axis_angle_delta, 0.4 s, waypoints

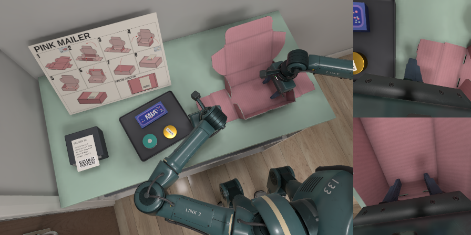R 498 -46 15, -1 9 -100, 100 9 0, 60. L 462 258 17, 37 4 -93, 10 -100 0, 0. Base. Camera 188 422 958, 29 -7 -95, -25 -97 0

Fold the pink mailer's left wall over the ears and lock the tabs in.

right position: -0.1 0.0 -1.5; rotation: 0.77 0.62 0.17 0.7; gripper: 6.0
left position: 0.3 -0.8 1.7; rotation: -0.99 -0.11 0.01 14.0
base: 0.0 0.0 0.0
